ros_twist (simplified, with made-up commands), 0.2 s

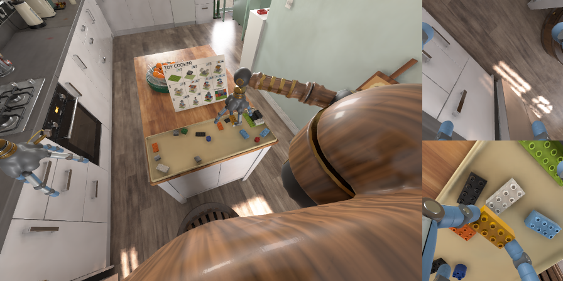R 572 -402 85, 0 1 -100, -99 15 0, 57, tips 0 -37 178, 116 0 177, 0 40 178, -116 0 177. L 579 503 163, 0 0 -100, 0 -100 0, 195, tips 0 110 179, 110 0 179, 0 -110 179, -110 0 179. Camera 99 -28 765, 48 -22 -85, -42 -91 0

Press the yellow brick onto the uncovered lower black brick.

right_twist: {linear: {x: -0.012, y: -0.225, z: 0.014}, angular: {x: -0.02, y: 0.02, z: 0.15}}
right_gripper: {position: 0.042}
right_thumb: {thumb_x: 0.000, thumb_y: 0.000, thumb_z: 0.000}
right_index: {index_x: 0.000, index_y: 0.000, index_z: 0.000}
right_middle: {middle_x: 0.000, middle_y: 0.000, middle_z: 0.000}
right_ring: {ring_x: 0.000, ring_y: 0.000, ring_z: 0.000}
left_twist: {linear: {x: 0.000, y: 0.000, z: 0.000}, angular: {x: 0.00, y: 0.00, z: 0.00}}
left_gripper: {position: 0.195}
left_thumb: {thumb_x: 0.000, thumb_y: 0.000, thumb_z: 0.000}
left_index: {index_x: 0.000, index_y: 0.000, index_z: 0.000}
left_middle: {middle_x: 0.000, middle_y: 0.000, middle_z: 0.000}
left_ring: {ring_x: 0.000, ring_y: 0.000, ring_z: 0.000}
